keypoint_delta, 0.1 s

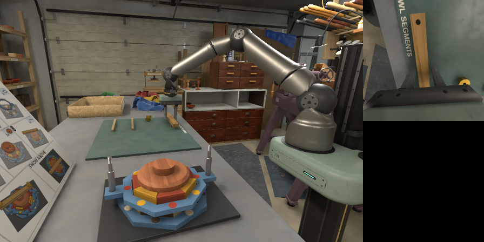R -55 257 989, 0 100 0, -97 0 -26, 40. Base. Camera 293, 0 27 96, 100 -1 0

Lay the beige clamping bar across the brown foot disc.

R500500500477500494523500506 B500500500
